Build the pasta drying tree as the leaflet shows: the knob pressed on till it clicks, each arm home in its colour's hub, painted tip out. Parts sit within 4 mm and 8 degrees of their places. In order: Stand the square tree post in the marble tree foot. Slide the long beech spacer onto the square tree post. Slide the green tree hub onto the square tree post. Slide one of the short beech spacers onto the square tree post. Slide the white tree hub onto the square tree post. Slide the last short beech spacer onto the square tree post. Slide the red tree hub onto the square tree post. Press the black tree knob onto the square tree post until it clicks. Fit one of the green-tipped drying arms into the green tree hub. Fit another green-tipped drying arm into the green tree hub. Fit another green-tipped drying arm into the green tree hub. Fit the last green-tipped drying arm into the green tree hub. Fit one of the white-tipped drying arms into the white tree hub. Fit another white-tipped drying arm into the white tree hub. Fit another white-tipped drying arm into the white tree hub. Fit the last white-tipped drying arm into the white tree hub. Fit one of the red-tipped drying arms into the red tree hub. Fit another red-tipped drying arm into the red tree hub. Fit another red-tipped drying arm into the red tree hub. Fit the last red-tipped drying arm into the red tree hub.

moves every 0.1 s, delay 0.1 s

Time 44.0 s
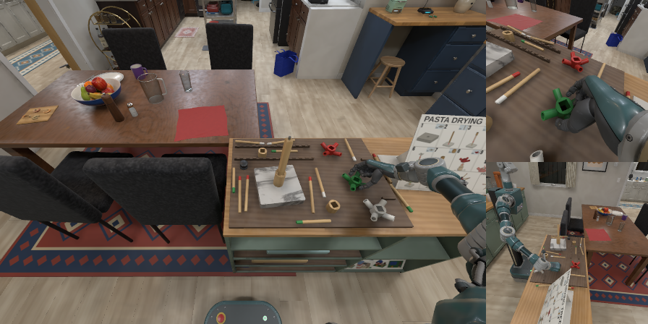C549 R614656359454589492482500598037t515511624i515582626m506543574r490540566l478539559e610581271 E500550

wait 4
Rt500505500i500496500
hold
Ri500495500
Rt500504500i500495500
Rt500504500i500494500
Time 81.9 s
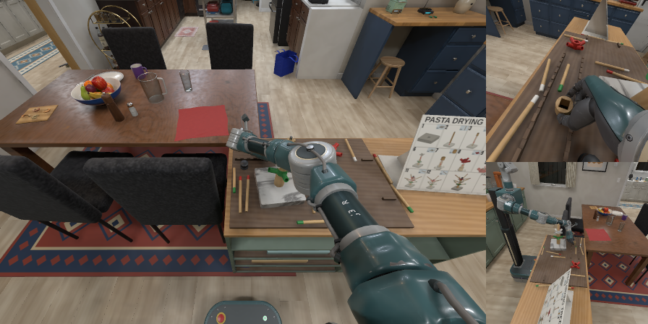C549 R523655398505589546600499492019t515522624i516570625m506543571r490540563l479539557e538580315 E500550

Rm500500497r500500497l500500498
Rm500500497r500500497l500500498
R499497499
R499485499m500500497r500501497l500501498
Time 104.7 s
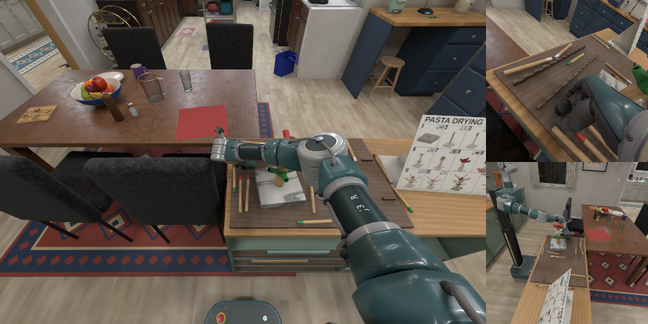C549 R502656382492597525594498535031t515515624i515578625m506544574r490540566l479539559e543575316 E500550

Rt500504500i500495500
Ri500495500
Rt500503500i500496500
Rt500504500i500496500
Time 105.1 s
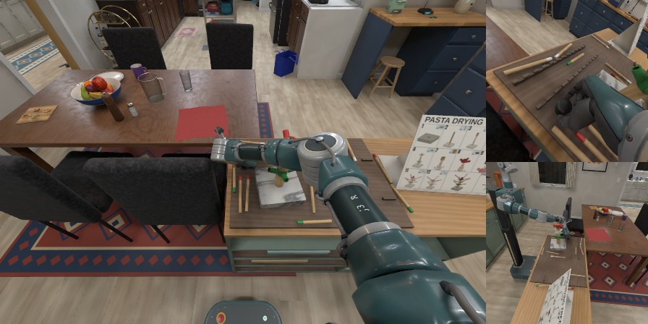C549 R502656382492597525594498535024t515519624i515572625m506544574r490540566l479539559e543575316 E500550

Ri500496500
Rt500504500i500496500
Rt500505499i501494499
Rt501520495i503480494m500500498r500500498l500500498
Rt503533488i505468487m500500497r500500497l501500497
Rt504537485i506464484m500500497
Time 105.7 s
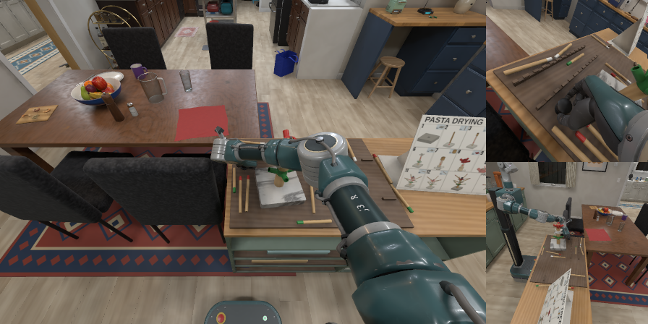C549 R502656382492597525594498535019t515523624i515569625m507544573r490540565l479539559e543575316 E500550

Rt504538485i505464483m500500497r500500497l501501497
Rt504536486m500500497r500500497
Rm500500497l500500498
Rm500500497r500500497l500500498
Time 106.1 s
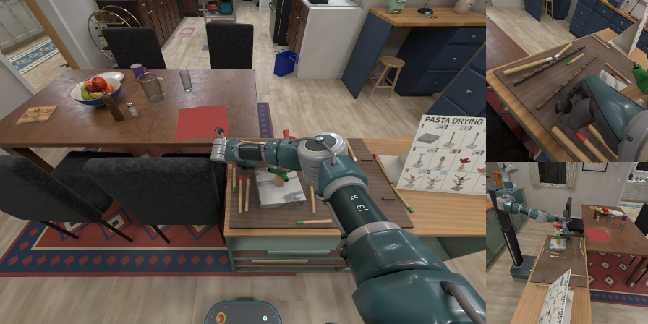C549 R502656382492597525594498535017t515524624i516568625m507544569r490540561l479540555e543575316 E500550

R499497499
R499486499t504537485m500500497r500501497l500501498
R500472499
R503454497500498500500m500500497l500501498e517472505
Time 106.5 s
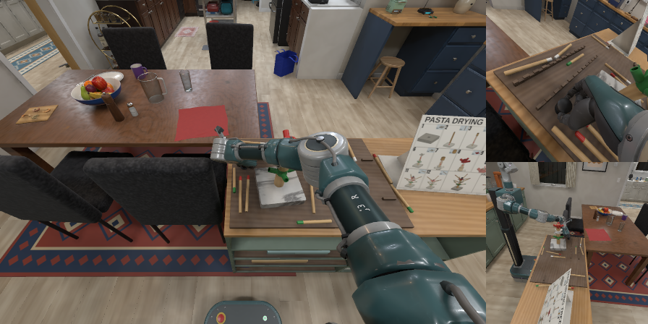C549 R502654382493597525594498535017t515524624i516568625m507544566r490540558l479540553e543574316 E500550

R507443493500495500500m500501498r499501499e527464504
R511435491500492500500e535458501
R513435488500490500500e538459497
R514435488500488500500t505537485r500501499l500501499
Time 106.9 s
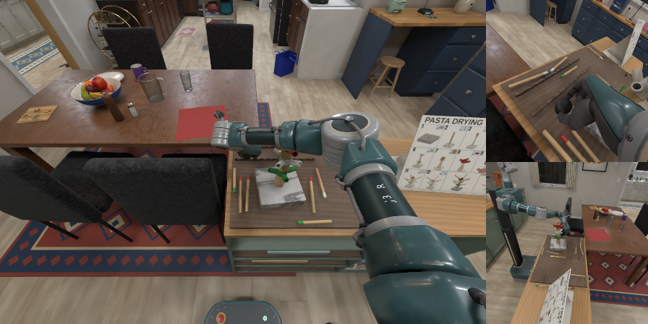C549 R504634380491597524591498540017t515524624i516568625m507545563r490542557l478541551e554561318 E500550

R515435487500488500500
R515435487500487501500e537463486
R515436487500487501500e535463483
R516437486500487500500e534465480
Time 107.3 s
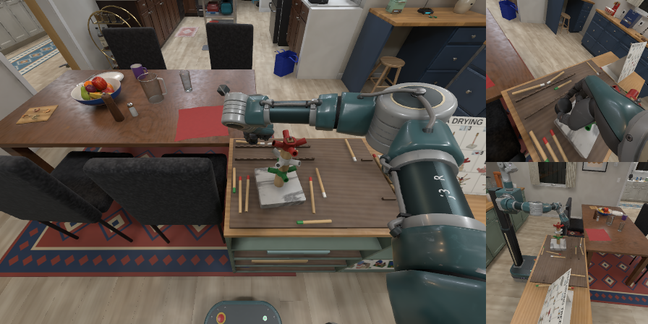C549 R510608375487597522584499555017t516524624i516568625m507545563r490542556l478542551e569546313 E500550

R518438484500487500500
R524444479500488500500
R532453473500489500500
R539474467500490499500
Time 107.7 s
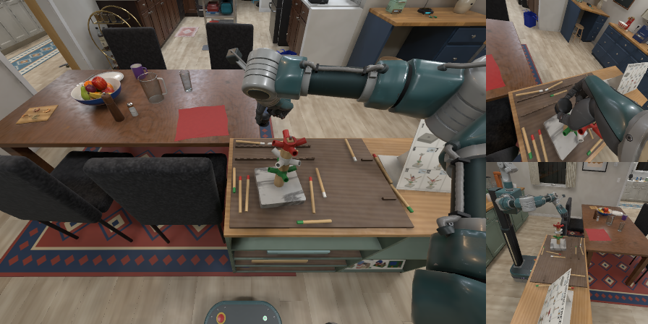C549 R518583368482596520573499569017t516524624i516568625m507545563r490542556l478542551e583533304 E500550

R542495465500491499500e547504460
R532515472e537510468
R519521483499497500500
R505517493
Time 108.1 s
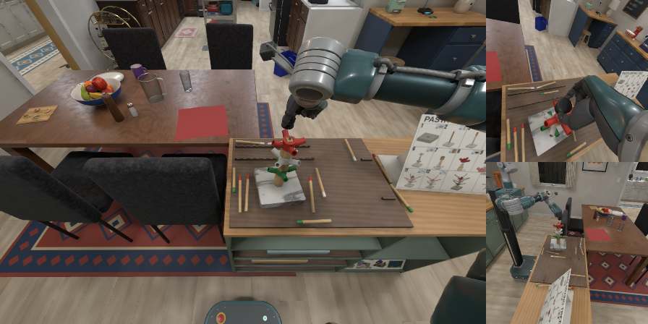C549 R533579356481597518564499577017t516524624i516568625m507545563r490542556l478542551e600533290 E500550

R500507498
hold
hold
hold
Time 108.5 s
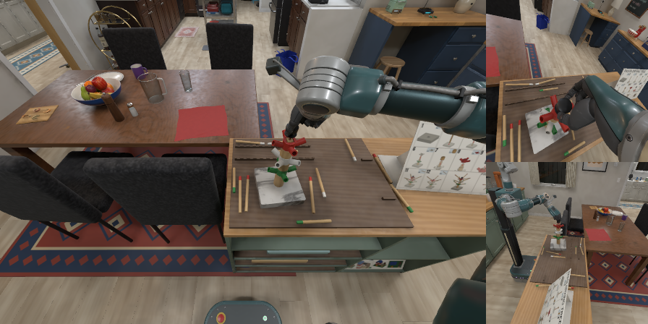C549 R535583354481597516563499578017t516524624i516568625m507545563r490542556l478542551e603536288 E500550

hold
R499502499502500498500
R500505499502500496500
R500508499502500496500
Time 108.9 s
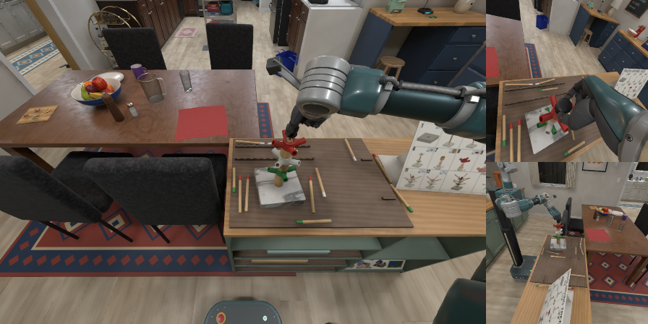C549 R535584354481597517563498578017t516524624i516568625m507545563r490542556l478542551e603536288 E500550

R499509499
R499510499
R499510499
R499509499
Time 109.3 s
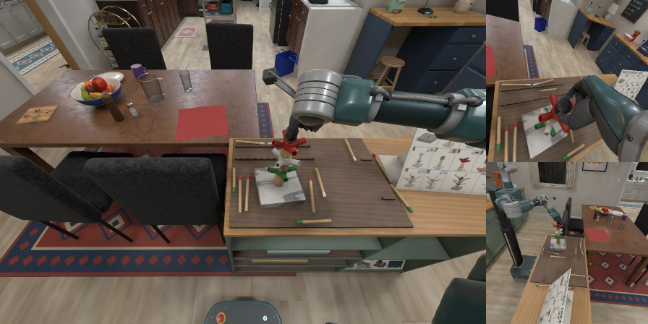C549 R536587354485597519563495578017t516524624i516568625m507545563r490542556l478542551e602537289 E500550

R499508498
R499508498
R499510499
R499511500
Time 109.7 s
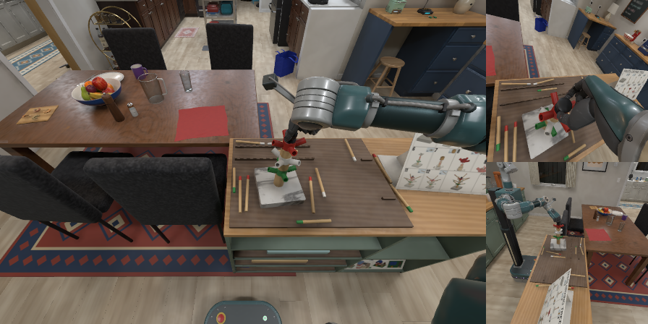C549 R536589355484597519563495578017t517525624i516568625m507545563r490542556l478542551e603539290 E500550

R499512499
R500512499
hold
hold
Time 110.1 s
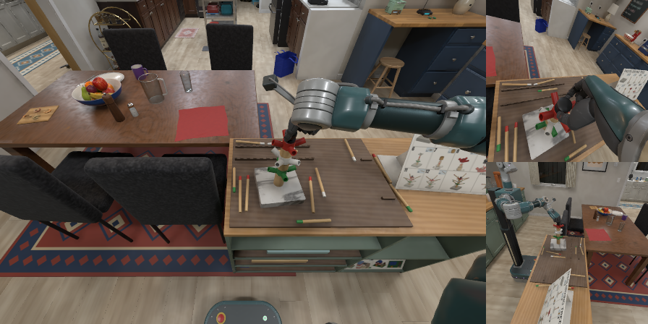C549 R536590355484597520563494578017t518525624i516569625m507545563r490542556l478542551e603539290 E500550

hold
R499506499
R499500499
R499495500e500494499
R499491499
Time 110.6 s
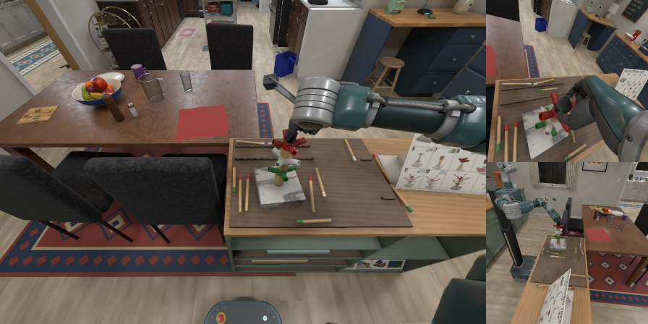C549 R536589355484597519563495578017t518525624i516569625m507545563r490542556l478542551e603539290 E500550

R498488498
R498488498
R499492498
R499496499
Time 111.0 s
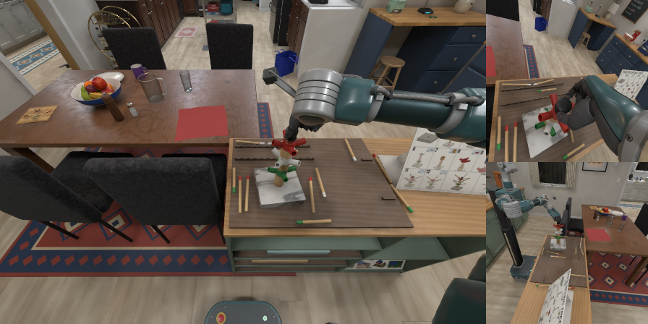C549 R536586354484597518563495578017t518525624i516568625m507545563r490542556l478542551e602536289 E500550

hold
hold
hold
R499504499
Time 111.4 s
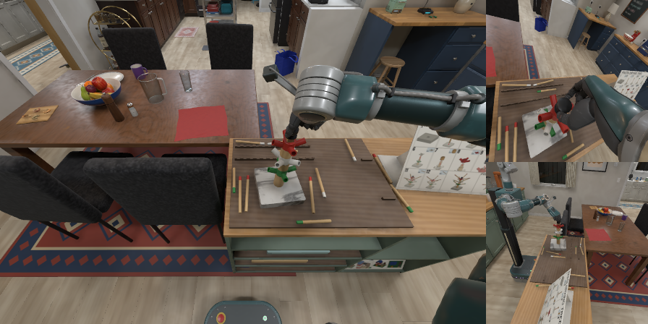C549 R536585354484597518563495578017t518525624i516568625m507545563r490542556l478542551e602536289 E500550

R499508499
R499511498
R499509499
hold
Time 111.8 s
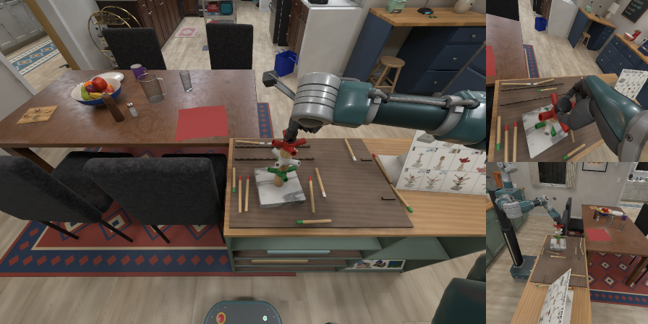C549 R536589354484597518563495578017t518525624i516568625m507545563r490542556l478542551e602537289 E500550

R499502499
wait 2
Rt500519495i502480494
Rt499500500i500499500
Rt500499500i500501500
Rt500499500i500502500
Rt500499500i500502500
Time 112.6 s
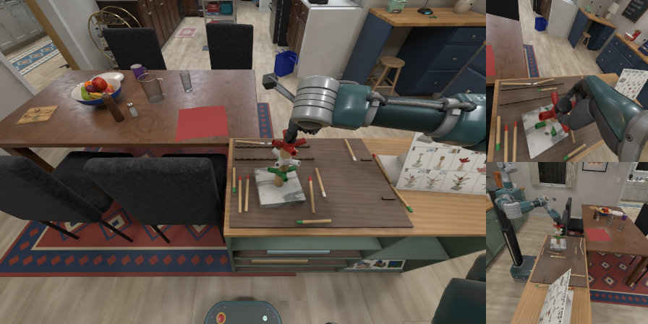C549 R536589354484597519563495578020t517523624i516570625m507545563r490542556l478542551e602538289 E500550

Rt500498500i500502500
Rt499491500i500509500m500499504r500500503l500499503
Rt499490500i500509500m500499507r500499504
Rt498493500i500506500m500498508r500498507l501498506
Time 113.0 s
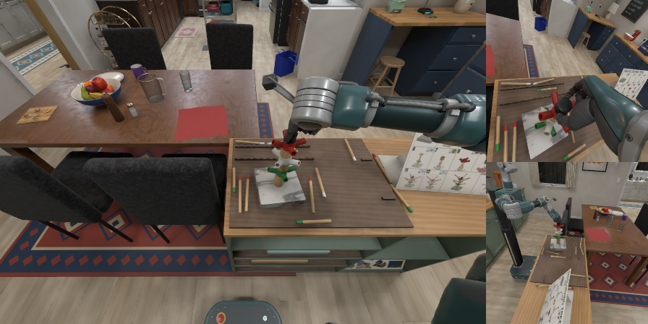C549 R536590354485597519563495578024t517520624i515574625m507545564r490542556l478542551e602538289 E500550

Rm500500506l501499503
Rm500500504r500500504l501498503
Rm500501503r500500502l501499503
R499489499r500500502
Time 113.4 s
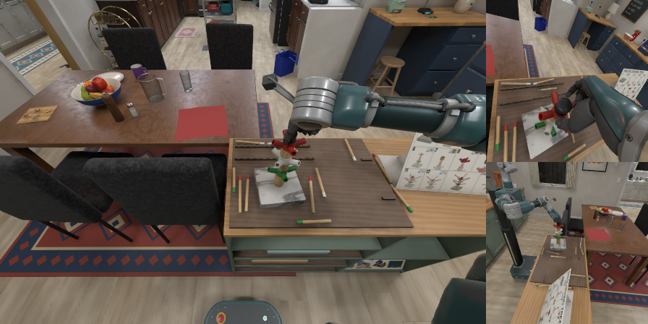C549 R536590354485597519563495578034t516513624i515580625m507543572r490540563l479540556e602538289 E500550

R499471499r500500502l500500502
R499465499e500485495
R498478498r500500501l500500501
hold
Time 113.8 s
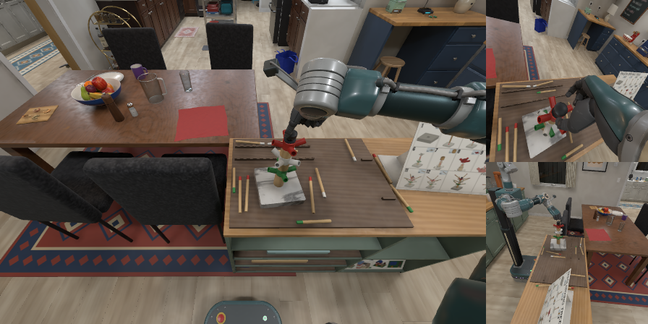C549 R536581354484597519563495578034t515513624i515580625m507544574r490541565l479539559e602535288 E500550

R499500499
hold
hold
Rt499498501i499504501
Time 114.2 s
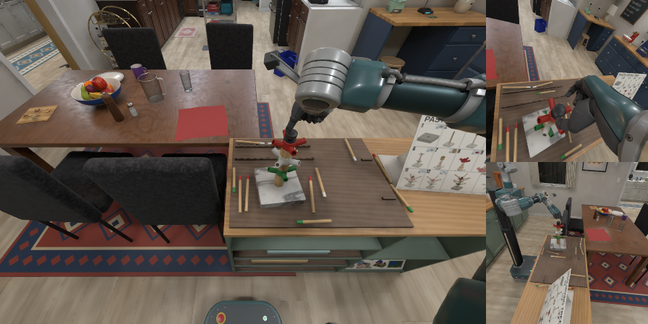C549 R536579354485597519563495578034t515513624i515580625m507544574r490540566l479539560e602534288 E500550

Rt499490501i499512501
Rt500482500i500519499
Rt500479498i500520497
Rt501484498i501514498
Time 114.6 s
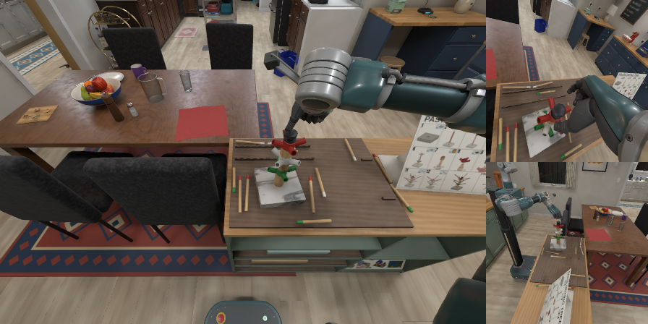C549 R536579354485597519563495578054t515500625i515595626m507544574r490540566l479539560e602534288 E500550

hold
hold
Rt500499500
R497499497t499507502i499492502
R491497487499498498500t499512501i499486501
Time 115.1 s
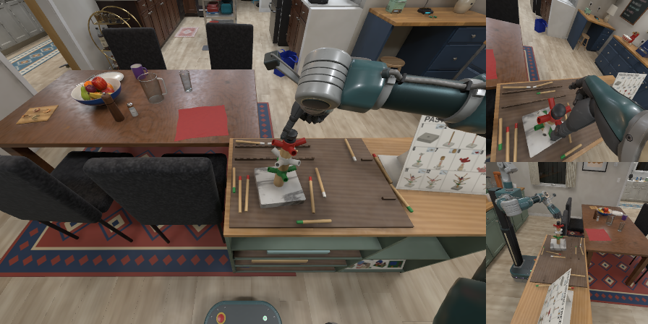C549 R536579354485597519563495578072t515488623i516605624m507544574r490540566l479539560e602534288 E500550

R484496476498497497500t500513501i500484498
R479496470498496495500t500510499i500488494
R478499469498495495500t500508495i500489486
R477505471497494494500t500510489i501489485e486491511
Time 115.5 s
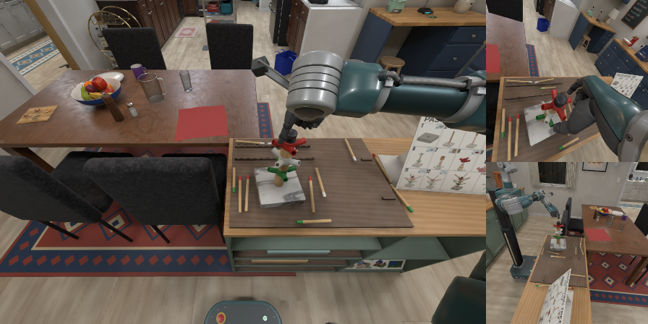C549 R530578345489598516559494580048t515503624i515586621m507544574r490540566l479539560e600532290 E500550

R477511474497494494500t501512484i502490489e483492513
R477518479496494493500t501510486i502490495
R479523484496494493500t501511492i501491499
R482529491496493492500t501510497i500495500
